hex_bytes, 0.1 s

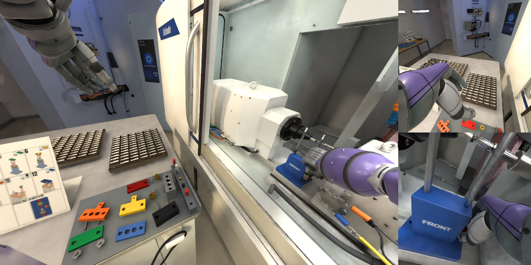R 520 506 433, 3 98 19, 96 -8 27, 5, tips 14 33 124, 16 60 125, 7 45 63, -10 43 56. L -238 70 344, 25 87 43, 87 -1 -50, 52, tips 15 -13 124, 21 -80 126, 4 -80 125, -12 -81 122. Base. Head 15 31. Camera 1457, 0 52 86, 100 0 0

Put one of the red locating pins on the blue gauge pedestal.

7FE800808800800800FFF800800800800800800800800800800800800800800800800800800752800800800800800800800800800800800800800800800800800
